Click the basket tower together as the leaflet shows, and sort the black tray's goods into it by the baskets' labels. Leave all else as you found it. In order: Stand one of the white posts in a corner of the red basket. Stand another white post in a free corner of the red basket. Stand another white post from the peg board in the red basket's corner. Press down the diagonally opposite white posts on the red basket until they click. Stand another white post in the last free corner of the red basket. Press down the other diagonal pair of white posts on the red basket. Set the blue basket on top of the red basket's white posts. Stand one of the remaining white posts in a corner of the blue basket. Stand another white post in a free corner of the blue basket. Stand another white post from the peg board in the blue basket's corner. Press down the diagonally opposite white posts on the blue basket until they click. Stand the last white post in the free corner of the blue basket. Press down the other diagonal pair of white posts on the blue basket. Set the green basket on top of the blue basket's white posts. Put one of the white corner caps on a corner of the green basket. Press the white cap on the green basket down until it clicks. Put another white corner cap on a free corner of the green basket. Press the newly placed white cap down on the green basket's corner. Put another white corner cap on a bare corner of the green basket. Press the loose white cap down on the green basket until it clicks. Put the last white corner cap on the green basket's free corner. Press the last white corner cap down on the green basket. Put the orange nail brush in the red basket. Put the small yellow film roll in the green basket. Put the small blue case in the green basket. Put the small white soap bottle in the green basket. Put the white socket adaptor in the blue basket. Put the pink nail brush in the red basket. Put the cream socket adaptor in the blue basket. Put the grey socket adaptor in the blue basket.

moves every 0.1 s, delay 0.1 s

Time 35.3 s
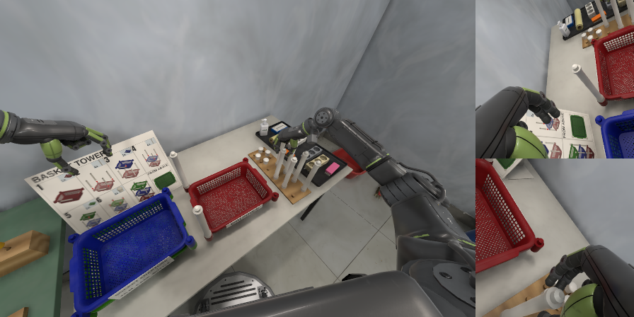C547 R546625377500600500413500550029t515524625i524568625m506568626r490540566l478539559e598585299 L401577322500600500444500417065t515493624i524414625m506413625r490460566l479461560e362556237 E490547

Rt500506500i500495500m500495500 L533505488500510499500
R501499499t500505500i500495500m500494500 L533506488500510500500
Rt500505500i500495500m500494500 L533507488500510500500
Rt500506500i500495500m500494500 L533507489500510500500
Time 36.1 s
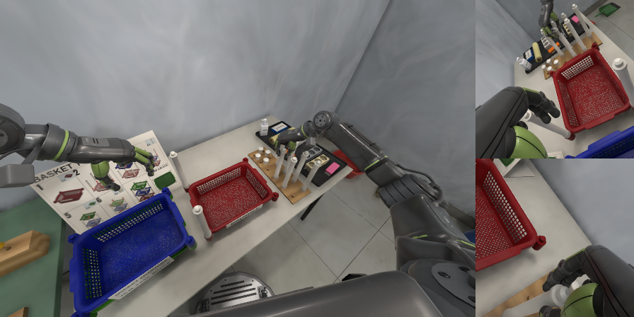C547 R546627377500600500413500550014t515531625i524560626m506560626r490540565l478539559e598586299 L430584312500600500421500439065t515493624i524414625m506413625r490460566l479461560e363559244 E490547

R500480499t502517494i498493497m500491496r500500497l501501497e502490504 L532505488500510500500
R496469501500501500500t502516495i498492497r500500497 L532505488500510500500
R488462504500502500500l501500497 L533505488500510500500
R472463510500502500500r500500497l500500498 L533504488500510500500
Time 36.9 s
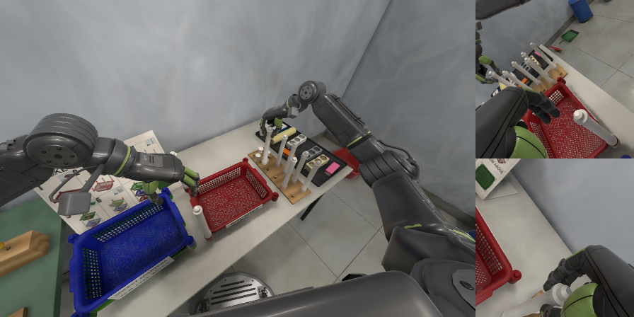C547 R526604385500600500416500554013t515532624i524561625m506560625r490541558l479540553e586578311 L459588303500600500406500466065t515493624i524414625m506413625r490460566l479461560e370563263 E490547

R457473516501503500500t502519494i498490497m499490496 L523505491500508499500
R464484513500502500500t502520493r499501499l500501499 L518508492500507499500
R472496511t502521492i498489496m500489495l500501499 L512510494500506500500
R484501506501501500500t502522492i498488496m500489495r500501499 L506507497
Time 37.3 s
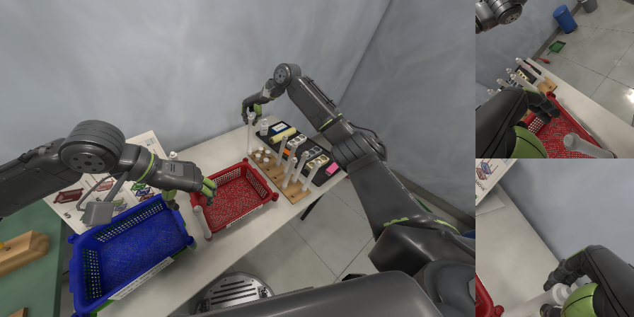C547 R508596393500600499418501557013t515532624i523561625m505559625r490542557l478541552e569571320 L468591299500600500403500478065t515493624i524414625m506413625r490460566l479461560e376565272 E490547

Rt501515495i499492497m500492497r500501499l500501499
hold
hold
Rt501516495
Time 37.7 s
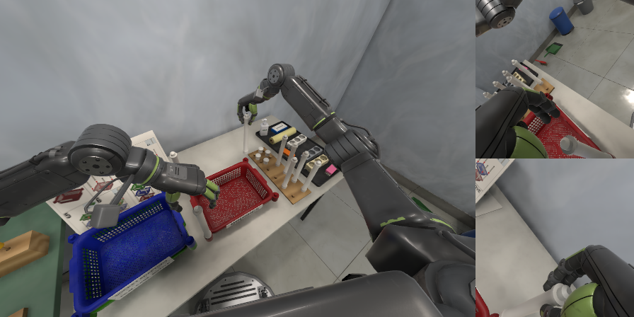C547 R506597394500600500418500558013t515532624i524560625m506560626r490543556l478542551e565570321 L469593299500600500402500479065t515493624i524414625m506413625r490460566l479461560e377566273 E490547

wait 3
L500499499
hold
hold
R502507489502500500500
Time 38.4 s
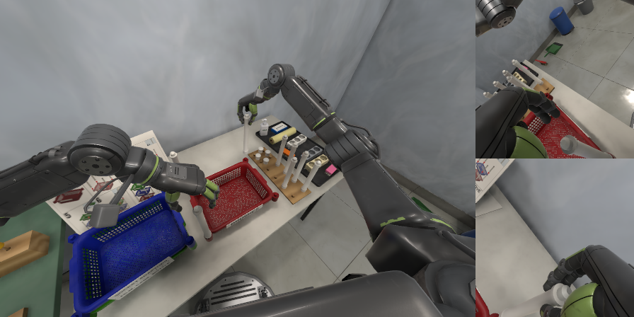C547 R506597394500600500418500558013t515532624i524560625m506560626r490543556l478542551e565570321 L469593299500600500402500479065t515493624i524414625m506413625r490460566l479461560e377566272 E490547

R502515481504500500500
R502514485
R501507494501500501500t501517495i498491497m500491496
R500506499t501518494
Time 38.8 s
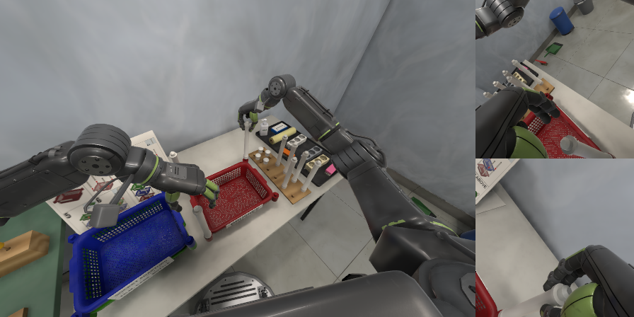C547 R506602389500600504418498558013t515532624i524560625m506560626r490543556l478542551e571576319 L469593299500600500402500479065t515493624i524414625m506413625r490460566l479461560e377567273 E490547

R500507500
R500508499
R500506498e501500500
R500503498
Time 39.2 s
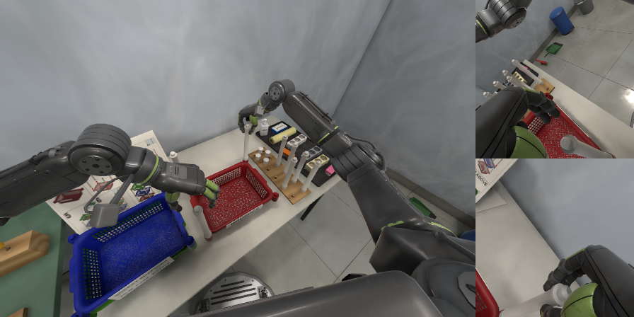C547 R506606389500600504418497558013t515532624i524560625m506560626r490543556l478542551e571578318 L469593299500600500402500479065t515493624i524414625m506413625r490460566l479461560e377566272 E490547

L500499499
hold
hold
R500499499t501514496i499493498m499493497 L500503499500500499500t500494500i500506500m500506500
R501500499t500505499i500498499m500498499 L500507499501500497500t500488500i500512500m500512500
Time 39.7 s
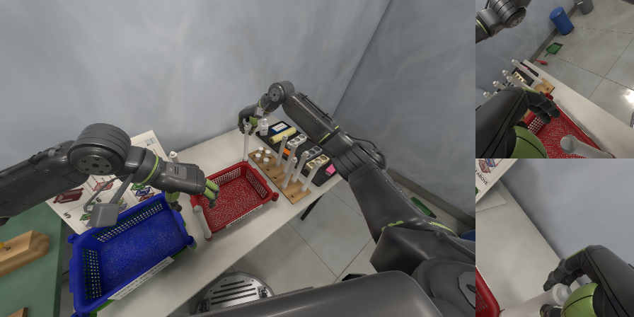C547 R506606389500600504418497558013t515532624i524560625m506560626r490543556l478542551e572577318 L469593299500600500402500479065t515493624i524414625m506413625r490460566l479461560e377566272 E490547

R501500499501500501500t500499500i500501500m500501500 L500511498501500496500t500488500i500512500m500512500
R500500499t500497500i500503500m501503500 L500514498501500495500t500499500i500501500m500501500
R500501499501500501500t500495500i500505500m500505500 L500517499501500494500t500492499i499504499m500504499r500499499l500500499
R500503499501500503500t500489500i500512500m500513500r500500503l501498502 L500519499502500494500t500497500i500503500m501504500r500499500l500499500e492510483
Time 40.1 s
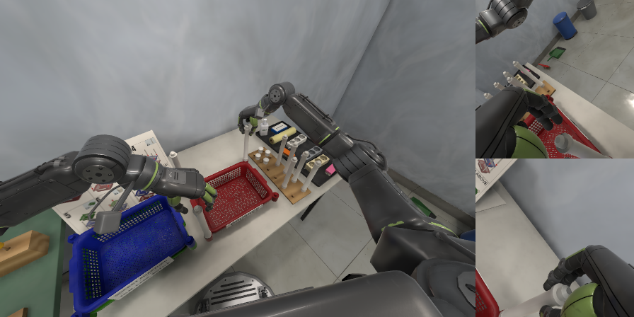C547 R506607389499600505418496558017t515530625i524562625m506562626r490543556l478542551e572578317 L469597299506600501402506479044t515483624i524425625m506424625r490460566l479461560e375570268 E490547

R501506499502500504500t500491500i500510500m500511500r500499504l500499503 L500519499502500493500r500500501
R501509499503499505500t500495500i499506500m500507500r500498507l501498506 L500519499502500493500t500496500i500502500m500502500r500500501
R500510500503499507500m500501500r500499504l500499504 L500518500501500494500t501486497i499507499m500506498r500500498l500500498
R501510500503500508500r500501504l500500502 L500516500501500495500t499500500i500500501m499500500r499500500l500501500
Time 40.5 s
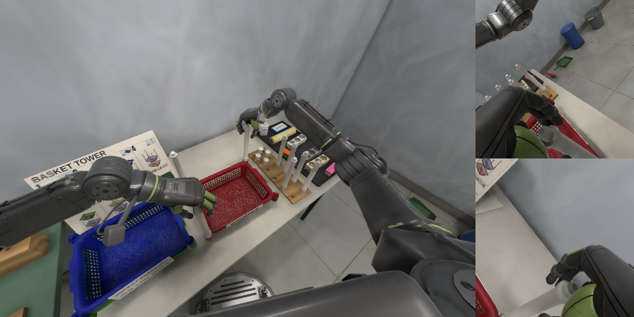C547 R506610390493599508418490557037t515521625i524573625m506573626r490541560l478540554e574581316 L469606300516599503404516479037t515479624i524427625m507428625r490460566l479460560e372575261 E490547

R501511500504500507500r500500502l500500502 L500515499501500496500t500504501i500498501m500499501
R501510500503500506500r500500502 L501513499m500497501r500500501
R500508499502500504500 L501510499500500499500
R500507500r500499501l501500501 L501509499t500501500
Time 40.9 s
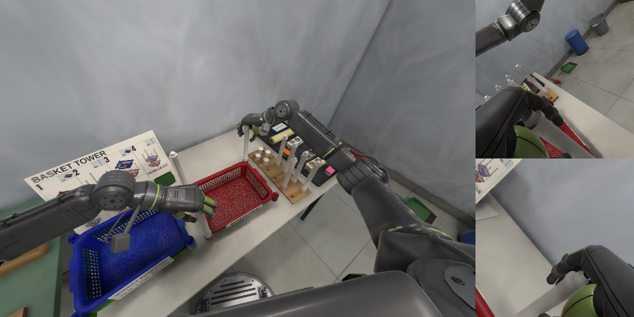C547 R506615390483598512420479556037t515521625i523573625m506573626r490541564l478539558e577587312 L469613300521598504405522479035t515478625i523428626m506428625r490460566l478461560e371579256 E490547

R500509500r500499501l501500501 L500508499
R500509499 L500507499i500500499
R501509498r500500501l500500501
hold
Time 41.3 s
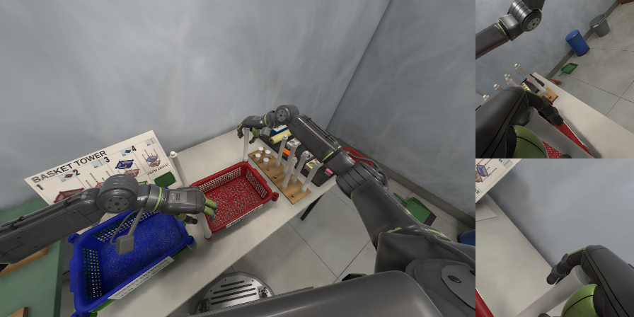C547 R506617391481597514420476556037t515521625i523573625m506573626r490540565l479539559e577589312 L470616301523597505405523480036t515479625i523427626m506428625r490460566l479461560e371580256 E490547

hold
R501514500 L500510501
R501520500 L499513500
R502524498 L499515499
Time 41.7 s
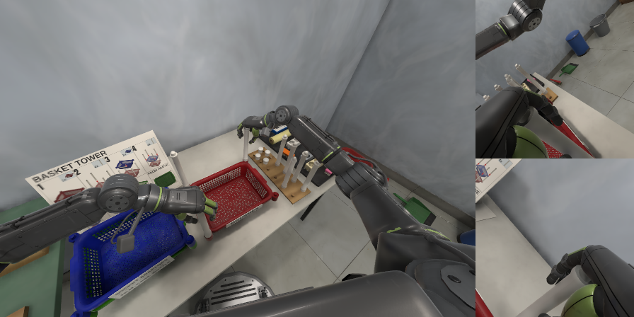C547 R505617392480597514421476556037t515521625i523573625m506573626r490540566l479539560e576589312 L470616301523597505405523480036t515479625i523427625m506428625r490460566l479461560e371581257 E490547

R502527498 L499516500
R503528499
L499516500
hold
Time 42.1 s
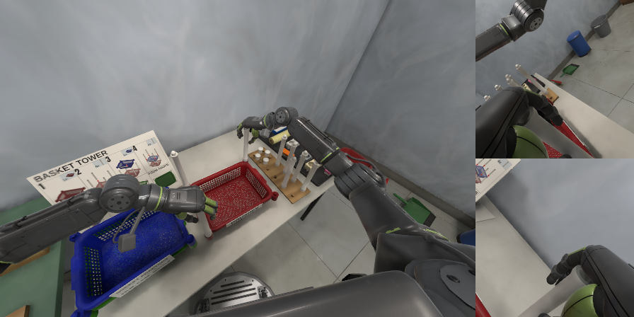C547 R505618393479597516421474555037t515521625i523573625m506573626r490540566l479539560e576590313 L469617302524597505405524480036t515479625i523427625m506428625r490460566l479461560e371581258 E490547

hold
R502509498t500493500i500507500m500507500 L499505500
R502492498497500497500 L500492499
R500474499497500496500 L501475500500500504500
R501456498497500495500 L500459499500500506500
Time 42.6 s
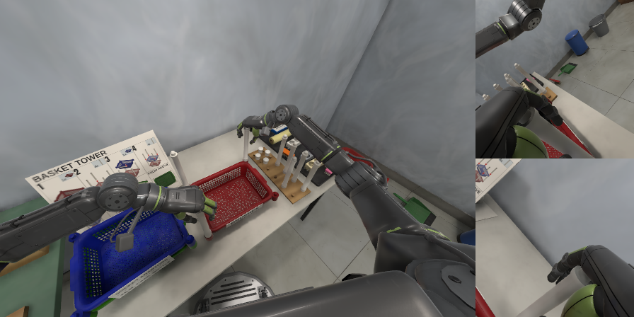C547 R506617391482598512420478556047t515516625i523578625m506578626r490540566l479539560e576588312 L469615301522597504405522479036t515479625i523427625m506428625r490460566l479461560e371580257 E490547

R502447495497500494500 L500449496499500507500
R504447494497499494500 L499448498499500507500
R514460489498497495500 L495461508499496505500e503476517
R527477482498494496500e520486496 L489478519498491503500
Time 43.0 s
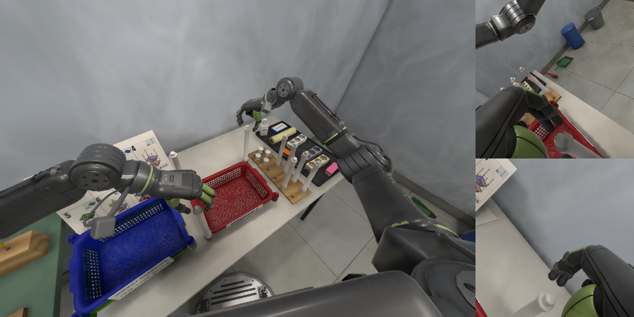C547 R507596390489599508419487557051t515514625i523580625m506580626r490540566l479539560e574576317 L469595300513599503403513479036t515479625i523427625m506428625r490460566l479461560e373571265 E490547

R541495474498491497500 L483493530498487502500
R551507469499490498500 L478501539499484502500
R556516468498490497500 L474504544499483503500
R556518469498489497500 L472503546499483503500
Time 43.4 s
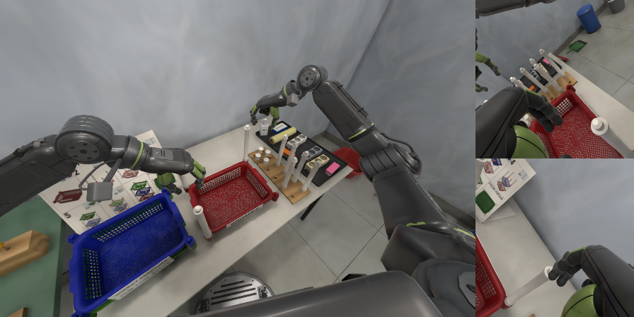C547 R523592379494600505412492547051t515514625i523580625m506580626r490540566l479539560e588574311 L461590313508600502408509461036t515479625i523427625m506428625r490460566l479461560e373566266 E490547

R555517470498489497500 L472500547499482503500
R553516471498490497500 L471497547499482503500
R541523477498491497500 L472495546499482503500
R525529485498492498500 L475496542499484503500e509492515
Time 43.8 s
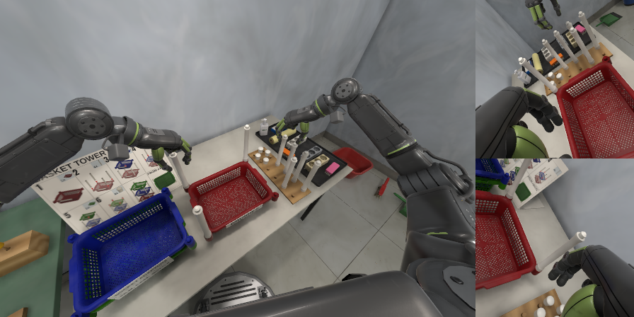C547 R547600366498600502406497533051t515514625i523580625m506580626r490540566l479539560e604576298 L448590334504600501422504438036t515479625i523427625m506428625r490460566l479461560e374565269 E490547

R511520492 L480503533500486503500e507495511
R503506497 L485509523500489502500e506500508
L492508511501494501500e503503503
L497502502e501501501
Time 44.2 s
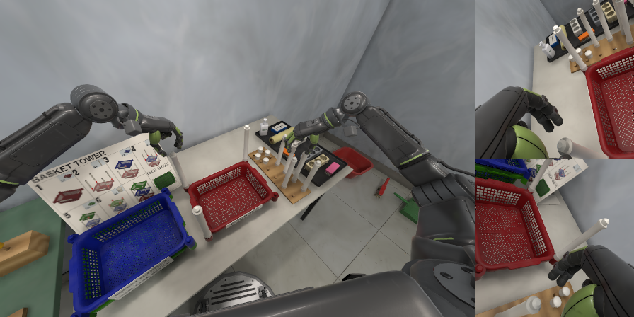C547 R554608362499600500403499526051t515514625i523580625m506580626r490540566l479539560e607577292 L439592349500600499437499423036t515479625i523427625m506428625r490460566l479461560e377563274 E490547

hold
L500499498500500500500
R499501500t500507500i500495500m500494500
R499510500
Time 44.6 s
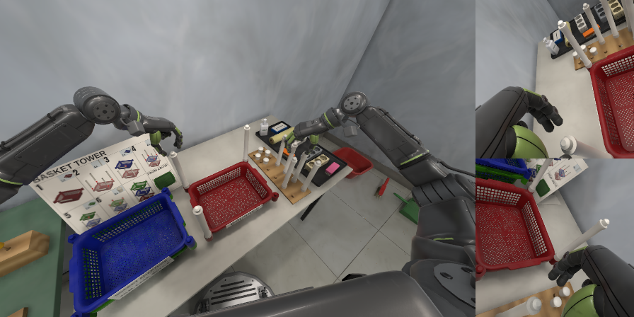C547 R555608362500600500404500526051t515514625i523580625m506580626r490540566l479539560e608577293 L439593350500600500438500421036t515479625i523427625m506428625r490460566l479461560e377564274 E490547

R498518500i500495500m500494500
R498521500t500505500i500495500m500494500
R499521500t500504500i500495500m500494500
R500520499t500504500i500495500m500494500
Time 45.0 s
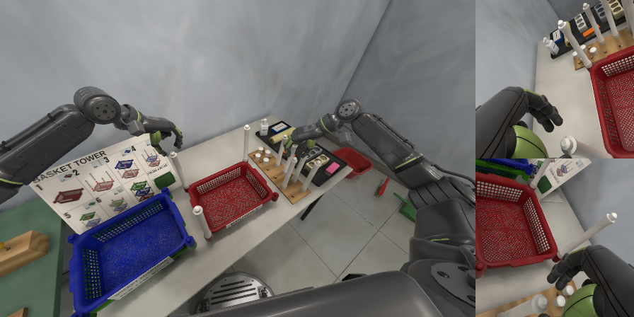C547 R554615363500600500404500526037t515521625i523574625m506572626r490540566l479539560e607580292 L439593350500600500438500421036t515479625i523427625m506428625r490460566l479461560e377564274 E490547

R500519499t500505500i500495500m500494500 L499499499
R499519499t500505500i500495500m500494500
R499518498t500505500i500495500m500494500
R499511498t500505500i500495500m500494499
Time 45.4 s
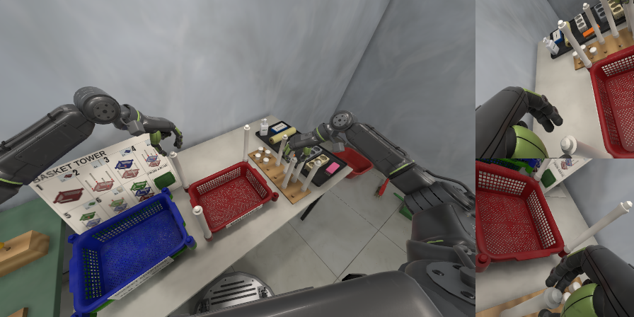C547 R554624363500600500404500526024t515527625i523567625m506565626r490540566l479539560e606583291 L439593350500600500438500421036t515479625i523427625m506428625r490460566l479461560e377564274 E490547

Rt500505500i500495500m500494499
Rt500501500i500495500m500497500
Ri500495500m500499500
Rt500504499i500499500m500498499
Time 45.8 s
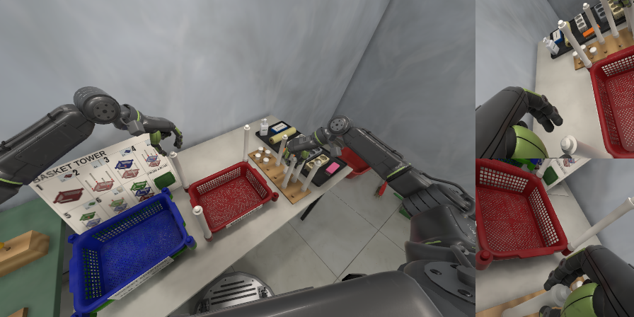C547 R554627363500600500404500526016t515530625i523562626m507560626r490540566l479539560e606584291 L439593350500600500438500421036t515479625i523427625m506428625r490460566l479461560e377564274 E490547

Rt501513497i500497499m500495498r500500499l500500499
Rt502521493i499494497m499491496r500500497l500500497
R500497499t502519494i499493497l501500497
R500490499i498492497m499490496r500500497
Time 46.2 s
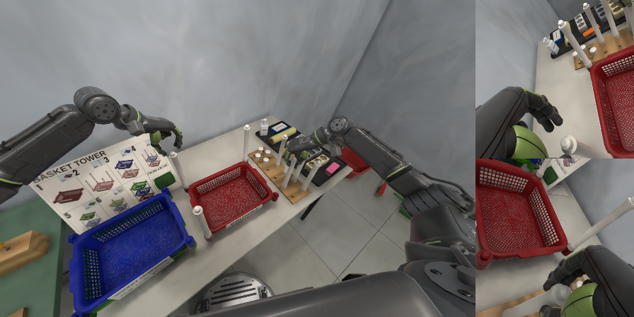C547 R554627363500600500404500526014t515532625i524561626m507560626r490540565l478539558e606584291 L439593350500600500438500421036t515479625i523427625m506428625r490460566l479461560e377564274 E490547

R499480499t501516495i498491497r500500497l501501498e502490504
R497469496l501500498
R493460491r500500497l500500498
R482458480t501517495r500500497l500500498
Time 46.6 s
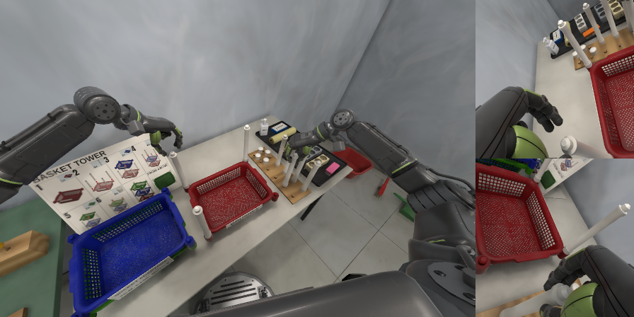C547 R554620362500600500404500526013t515532624i523561625m506559626r490540561l479540555e607580291 L439593350500600500438500422036t515479625i523427625m506428625r490460566l479461560e377564274 E490547

R471460470
R469462467500500499500r500501497l500501498
R471464469t501519493i499490497m500490495l500501498
R474478473t501522493m500489495
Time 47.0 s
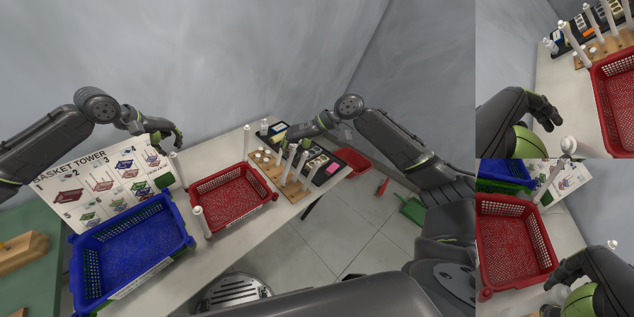C547 R543602352500600500404500526013t515532625i523561625m506559626r490540558l479540553e610575291 L439593350500600500438500422036t515479625i523427625m506428625r490460566l479461560e377564274 E490547

R478493478t501524491i498488496m499488494r499501499l500501499
R487500487t501520493i498490497m499489495l500501499
R496500495t501517495i498492498m500491496r500501499
Ri499492497m500491496r500501499
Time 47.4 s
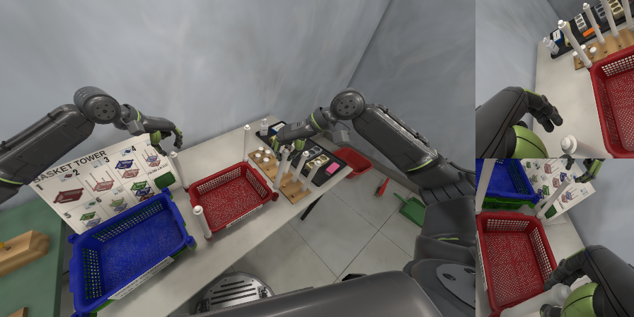C547 R534597343501600500404501526012t515532625i524560625m506559626r490542557l478542551e609575292 L439593351500600500438500421036t515479625i523427625m506428625r490460566l479461560e377564274 E490547

hold
R501500498
R502507492
R503514487
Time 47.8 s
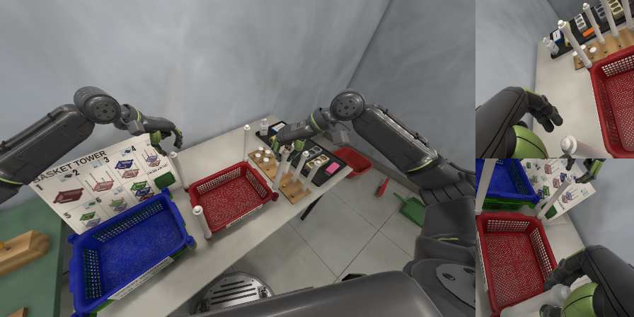C547 R534597343500600500404500526013t515532625i524560625m506559626r490542556l478542551e609575292 L439593350500600500438500422036t515479625i523427625m506428625r490460566l479461560e377564274 E490547

R502513490
R501508496
R500506499
R499507499
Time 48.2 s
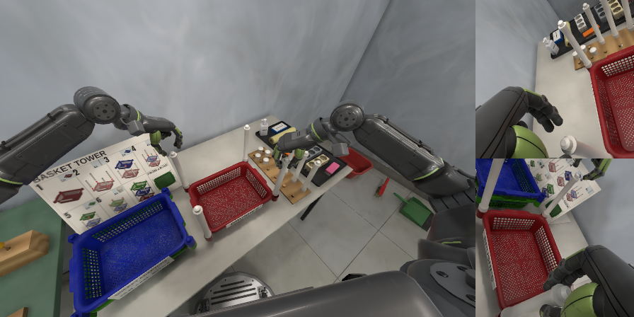C547 R535602339500600500404500526013t515532625i524560625m506559626r490542556l478542551e612575288 L439593350500600500438500421036t515479625i523427625m506428625r490460566l479461560e377564274 E490547

R499507499
R500509498t501519494r500501500
Rt501521493i498491497m500490495
Rt502523492i498489497m500489495
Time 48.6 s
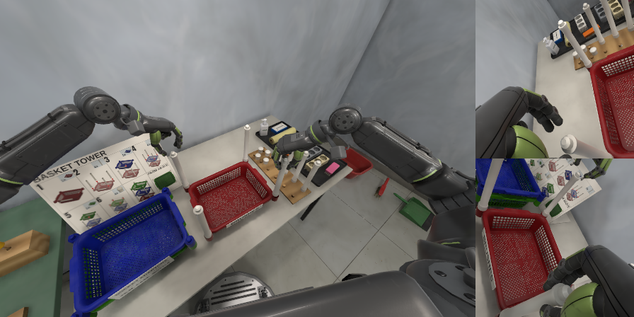C547 R535604340500600501404500526012t515532625i524560625m506559625r490543556l478542551e612576288 L439593351500600500438500421036t515479625i523427625m506428625r490460566l479461560e377564275 E490547

R501506500t502524491i498489496m500488494
hold
Rt502523492i497488496
hold
